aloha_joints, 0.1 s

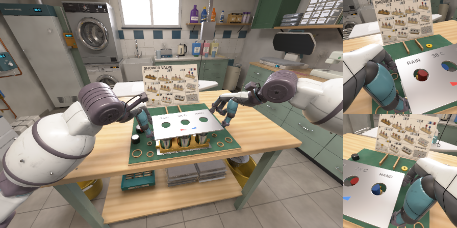R joints 97 79 -60 121 80 -55 50, 671 -299 143, 0 42 -91, 100 2 1, 53, tips 18 8 153, 20 108 154, 9 54 91. L joints 83 33 -43 127 44 -92 75, 665 -5 136, 2 -43 -90, -100 -2 -1, 52, tips 19 -8 153, 20 -108 154, 9 -54 91. Torso joints 388. Base. Head -10 33. Camera 238 -15 479, 83 -14 -54, -17 -99 0
[1.440, 0.573, -0.750, 2.215, 0.770, -1.608, 1.305, 0.44, 0.019, -0.008, 0.153, 0.020, -0.108, 0.154, 0.009, -0.054, 0.091, 1.693, 1.371, -1.054, 2.107, 1.404, -0.952, 0.877, 0.45, 0.018, 0.008, 0.153, 0.020, 0.108, 0.154, 0.009, 0.054, 0.091, 0.388, 0.000, 0.000, 0.000, -0.173, 0.577]

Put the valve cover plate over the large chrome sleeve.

[1.422, 0.575, -0.758, 2.224, 0.763, -1.601, 1.304, 0.44, 0.021, -0.008, 0.153, 0.022, -0.106, 0.155, 0.009, -0.054, 0.091, 1.674, 1.380, -1.060, 2.119, 1.401, -0.932, 0.874, 0.44, 0.021, 0.009, 0.154, 0.022, 0.108, 0.155, 0.009, 0.054, 0.091, 0.388, 0.000, 0.000, 0.000, -0.173, 0.579]
